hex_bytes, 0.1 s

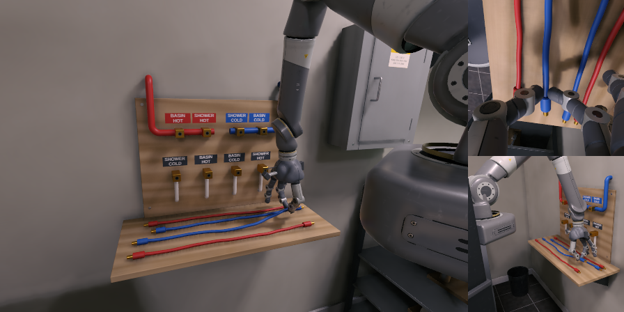R 203 373 755, 11 99 3, -43 2 90, 4, tips 0 -15 175, 30 90 178, 0 12 177, -30 90 178. Camera 435, 1 25 97, 100 -3 0

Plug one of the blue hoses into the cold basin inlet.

8447EA7857AF7FF745FFF80082E7F480081C7FE8007C07DA8008197FD
